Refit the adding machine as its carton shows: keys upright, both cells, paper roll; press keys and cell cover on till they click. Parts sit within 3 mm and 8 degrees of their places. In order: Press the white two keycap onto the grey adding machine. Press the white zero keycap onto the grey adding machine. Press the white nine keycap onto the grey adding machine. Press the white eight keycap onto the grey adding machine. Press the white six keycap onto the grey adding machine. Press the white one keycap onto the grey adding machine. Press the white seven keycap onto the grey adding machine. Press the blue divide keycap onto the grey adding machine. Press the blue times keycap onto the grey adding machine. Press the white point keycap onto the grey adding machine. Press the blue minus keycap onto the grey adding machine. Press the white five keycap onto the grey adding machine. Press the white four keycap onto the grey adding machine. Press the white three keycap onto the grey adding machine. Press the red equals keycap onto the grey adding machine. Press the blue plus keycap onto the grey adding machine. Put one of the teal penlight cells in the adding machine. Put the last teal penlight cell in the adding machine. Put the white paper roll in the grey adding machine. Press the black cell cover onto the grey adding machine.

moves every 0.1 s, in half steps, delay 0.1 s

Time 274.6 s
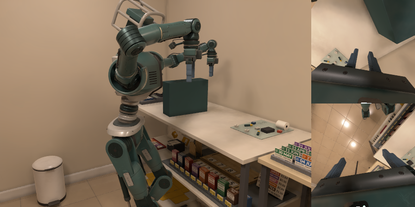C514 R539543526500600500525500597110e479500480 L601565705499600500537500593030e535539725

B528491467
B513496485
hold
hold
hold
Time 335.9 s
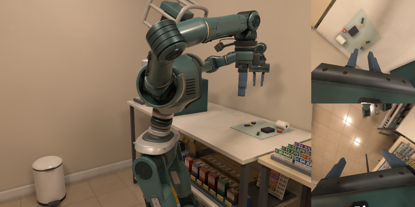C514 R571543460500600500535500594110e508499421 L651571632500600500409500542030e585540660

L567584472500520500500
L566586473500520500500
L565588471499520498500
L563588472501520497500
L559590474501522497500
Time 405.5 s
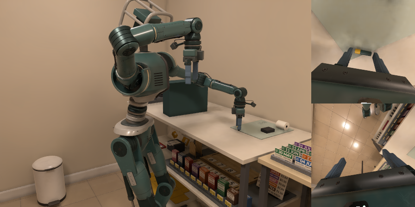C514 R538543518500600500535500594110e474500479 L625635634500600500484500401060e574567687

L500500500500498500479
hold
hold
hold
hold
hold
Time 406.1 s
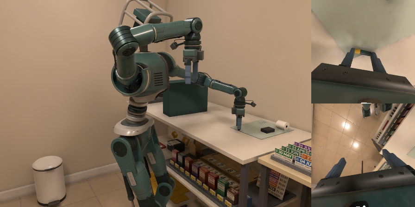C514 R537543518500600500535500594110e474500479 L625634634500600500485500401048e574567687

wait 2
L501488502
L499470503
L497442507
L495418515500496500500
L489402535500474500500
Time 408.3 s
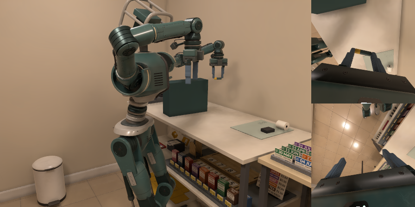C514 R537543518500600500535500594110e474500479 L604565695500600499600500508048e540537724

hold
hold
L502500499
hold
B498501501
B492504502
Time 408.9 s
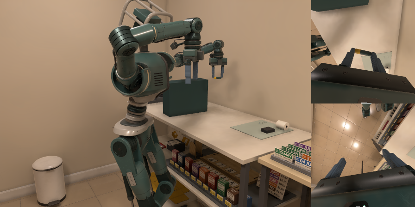C514 R538543518500600500535500594110e474500479 L604565695500600500600500509048e540537724

B482509505
B473514508
B464519511
B457522512
B451525514
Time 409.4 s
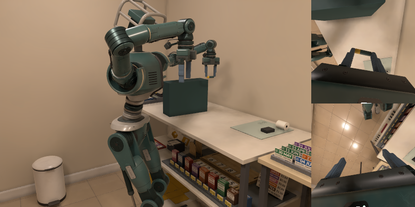C514 R529543533499600500532500595110e466500492 L589565711500600500599500512048e525537739

B446528516
B441530517
B439531518
B438531518
B439531518
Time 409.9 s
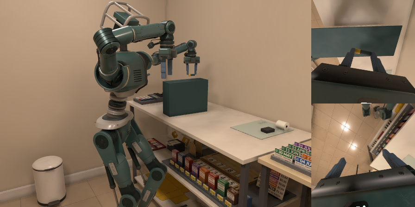C514 R511542559500600500527500596110e453500512 L561565741500600499598500518048e499537761

B441530517
B444528517
B449526515
B455523513
B462520511
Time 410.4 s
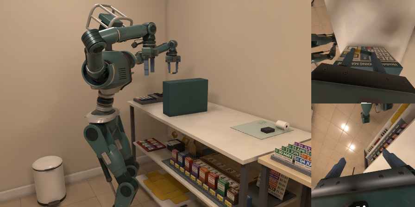C514 R491542585500600500521500598110e435500535 L530565770500600499597500524048e466537787

B469515509
B478511507
B488506504
hold
hold
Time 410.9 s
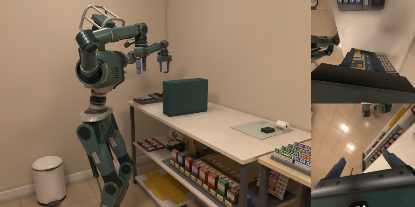C514 R482542596500600500518500598110e426500546 L516565782500600499596500527048e449537799

hold
hold
hold
hold
hold
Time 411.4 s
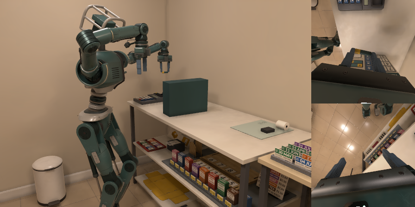C514 R482543596500600500518500598110e426500546 L517565781500600499596500526048e449537799

L493512526500476500500
L484528553500450500500
L476542579500438500500
L474550594500438500500
L472556602500440500500
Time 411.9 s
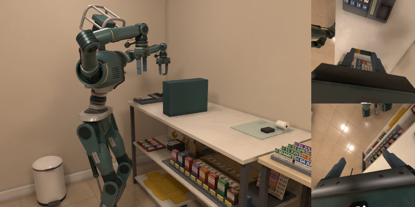C514 R482543596500600500518500598110e426500546 L513571794500600500582500558048e442535800

L471558604500440500500
L471558604500440500500
L471558601503440501500
L473560600503440501500
L472562598502440499500
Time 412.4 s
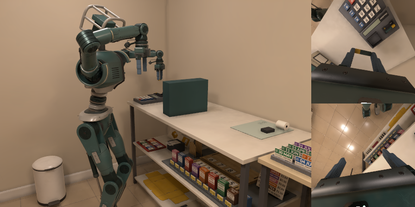C514 R482543596500600500518500598110e426500546 L505587821500600500538500592048e433531801

L472566598500440500500
L474570594500440500500
L477576590501440502500
L478578582503440501500
L484574557502440499500
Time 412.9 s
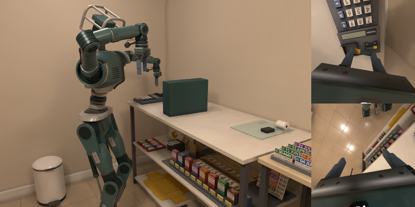C514 R482543596500600500518500598110e426500546 L498605847499600500483500599048e440534800

L491562531502442499500
L497542511500462500500
L501522502500484500500
L502510499
hold
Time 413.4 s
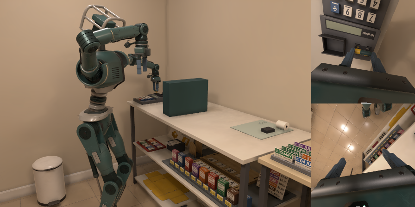C514 R482543596500600500519500598110e426500546 L496617853500600501450499587048e448540799

hold
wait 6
L499500498
hold
L500500500
hold
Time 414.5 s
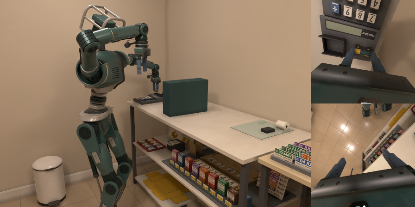C514 R482543596500600500518500598110e426500546 L496618853500600501450499587048e448540799

hold
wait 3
L500512500
L500522500
L501526502
L500522500
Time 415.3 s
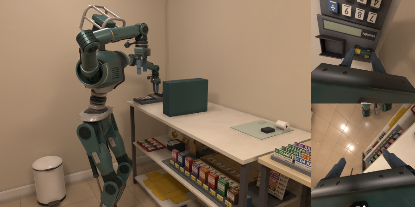C514 R482543596500600500518500598110e426500546 L496620853500600501451499587048e449541799

L500514500
L500508500
L500508500
L500508500
hold
hold
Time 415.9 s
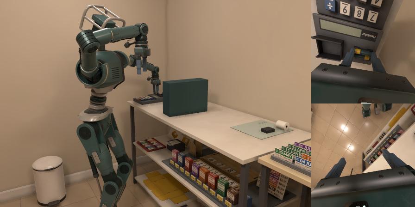C514 R482543595500600500519500598110e426500546 L496623853500600501450499587048e450543799

L500512500
L500516500
L500520500
L500522500
L500522500
hold
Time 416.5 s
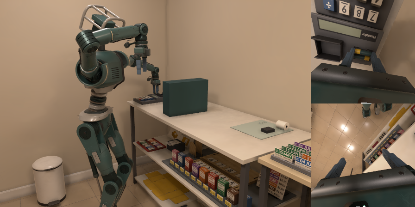C514 R482543595500600501519500598110e426500546 L496624853501600501450499587048e451543799

L501524497
hold
hold
L500512500
L500504500
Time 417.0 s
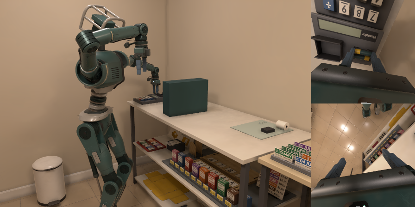C514 R482543595500600501518500598110e426500546 L496624853501600501450500587048e451543799

L500502500
L498502501501500502510
L498500501501500502505
hold
L502500499
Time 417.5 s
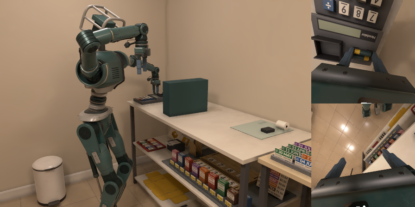C514 R482542596500600500518500598110e426500546 L496624853500600501450499587053e451543799

hold
L500500500
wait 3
L500492500
L500482500
L500464500
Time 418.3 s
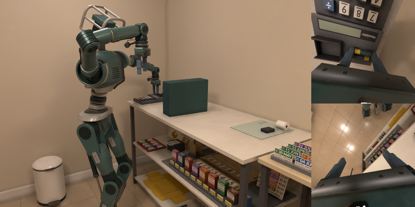C514 R482542596500600500518500598110e426500546 L496623853499600501450499587053e451543799

L501448497
L501422494500498500500
L503404489500496500514
L502394485500496500500e461478506
L503394479500496500500
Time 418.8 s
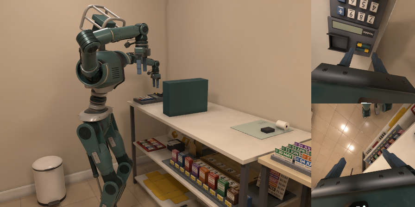C514 R482542596500600500519500598110e426500546 L496604851499600501449499586061e442536800

L504396476497496499500
L503396475498494501500
L504396472500494500500
L504400469500496500500
L505416473498496501500
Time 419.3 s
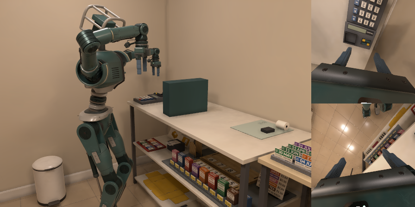C514 R482543596499600500519500598110e426500546 L497579845500600501445499584067e437533801

L505438478498496501500
L504468488
hold
hold
hold
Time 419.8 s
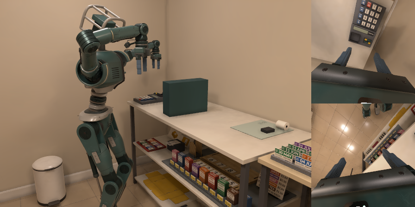C514 R482542596500600500518500598110e426500546 L498565841499600500443499582067e439533800

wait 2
B501499500
B504497499
B509494499
B514490498
B518487497
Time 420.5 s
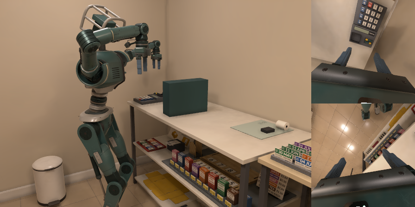C514 R483542594500600500519500598110e427500545 L499565840500600500443500582067e441533799

B522484496
B527481496
B531478495
B535475494
B538472494
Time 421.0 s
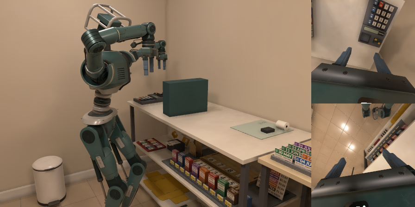C514 R493542582500600500520500598110e436500533 L512565827500600500444500583067e453533787

B541470494
B544468493
B546466492
B549464492
B551463492
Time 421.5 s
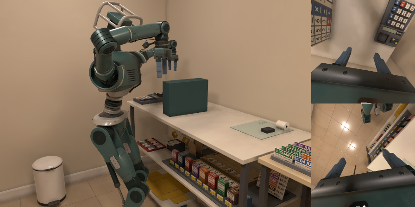C514 R510542559500600500523500597110e452500512 L535565804499600500447500585067e475533766

B553461492
B554460491
B555460491
B555460491
L500500500 B555460491
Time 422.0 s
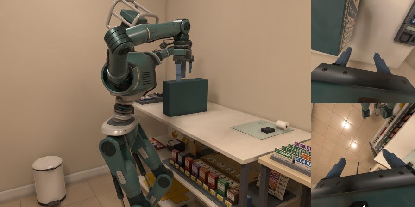C514 R530542530500600500526500597110e470500485 L563565774499600500449500586067e502533737

B555460491
B555460492
B554461492
B552462492
B550464492
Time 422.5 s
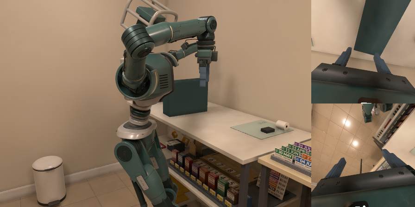C514 R552543496500600500529500596110e492500451 L594565739499600500452499588067e533533702

B547465492
B545467492
B542469493
B539472494
B536474494
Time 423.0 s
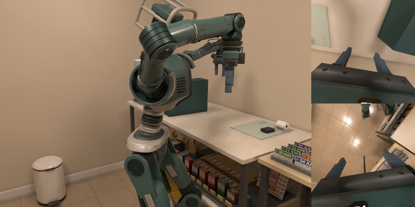C514 R567543470500600500532500595110e506500427 L616565711499600500455499589067e554533677

B532477495
B528479496
B524482496
B520486497
B516489497
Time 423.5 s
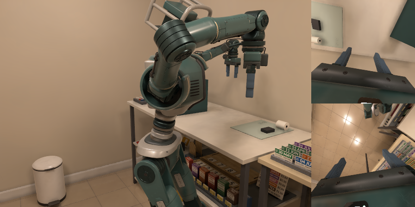C514 R576543455500600500533500594110e513500415 L629565695499600500456499590067e565533664

B511492498
B506496499
hold
hold
hold
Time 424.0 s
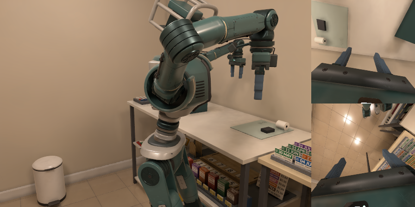C514 R579543449500600500534500594110e516500410 L633565689499600500457499590067e569533658

hold
hold
hold
hold
L519512481
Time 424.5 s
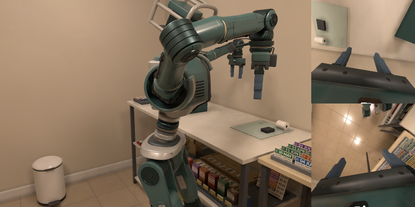C514 R579543450500600500534500594110e516500410 L633565689499600500457500590067e569533659

L541526460501498497500
L564542436502496496500
L577550423503496493500
L586556415503498493500
L588560414503498493500
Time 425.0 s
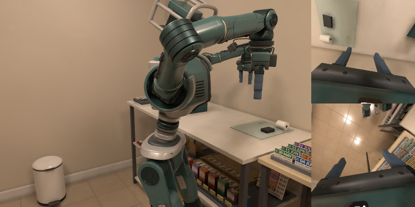C514 R579542450500600500534500594110e516500410 L650576673503600503455499589067e576537656

L588560414503498493500
L588562414503498493500
L586564415503498493500
L584566416502498492500
L583568417502496492500
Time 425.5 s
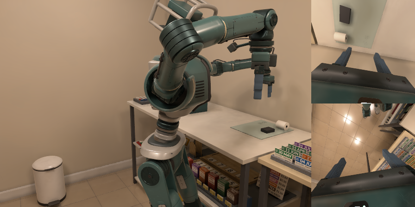C514 R579543450500600500534500594110e516500410 L673593650509599505453499588067e594547647

L580572421503496493500
L573576428503498493500e562532440
L563576439501498494500
L539566461
L519554481501498497500
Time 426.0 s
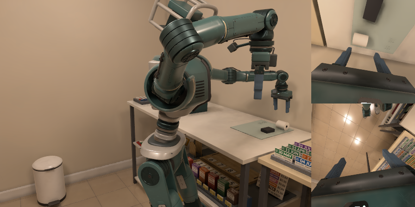C514 R579543450500600500534500594110e516500410 L690611634513599507450500587067e607554634

L505534497
L502516499500498500500
L500504500
L500500500
hold
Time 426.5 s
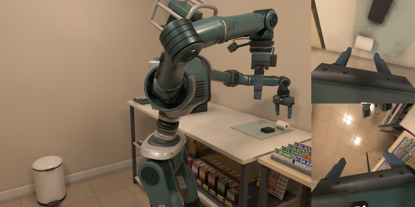C514 R579543450500600500534500594110e516500410 L691617632513599508449500586067e609558630

hold
hold
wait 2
L499518498
L498536497499502498500
L498546497
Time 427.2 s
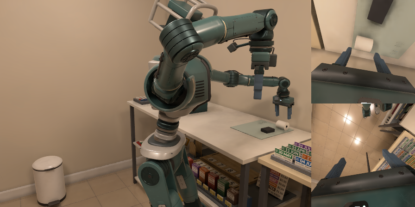C514 R579543450500600500534500594110e516500410 L691619632513599508449500586067e609558630

L499544498500502500500
L500540500
L502532499
L500524500
L500516500
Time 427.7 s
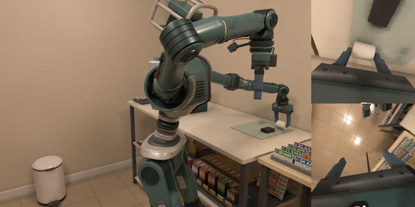C514 R579543450500600500534500594110e516500410 L691630632513599507450500587067e609562628

L500510500
hold
L500502500
L500500500500500500483
hold
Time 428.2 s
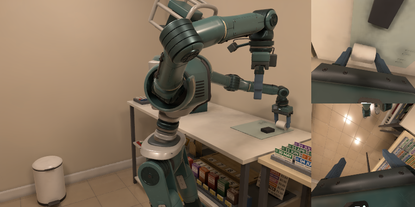C514 R579543450500600500534500594110e516500410 L691632632514599508451500587067e610563627

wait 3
L500500500500500500492
hold
hold
L500486500
L498468501
L493440504
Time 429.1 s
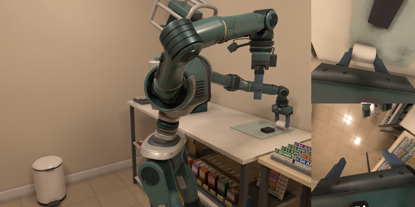C514 R579543450500600500534500594110e516500410 L691631632513599508451500587057e610563627

L485418507
L467400516499500503500
L450392522498500504500e457450560
L435392532496500505500
L425398535495500508500
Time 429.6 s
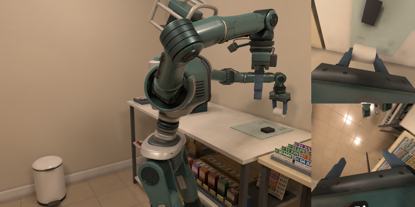C514 R579543450499600500534500594110e516500410 L685609635513599507451500587057e603554638

L419404537496500509500
L415408537496500509500
L410412540495498508500
L408414541495498508500
L409418543495500508500
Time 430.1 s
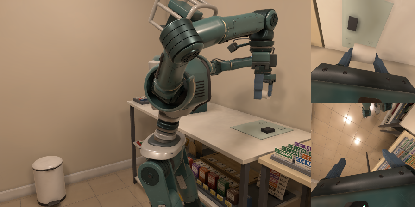C514 R579543450499600500534500594110e516500410 L663583644507600504450500587057e586542652

L411424542495500508500
L427440534495500508500
L447458524497500507500
L472478513
hold
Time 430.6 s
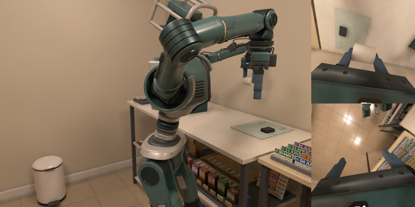C514 R579542450500600500534500594110e516500410 L642566654501600500450500587057e571533658

hold
hold
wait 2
B497502500
B492505500
B485509500
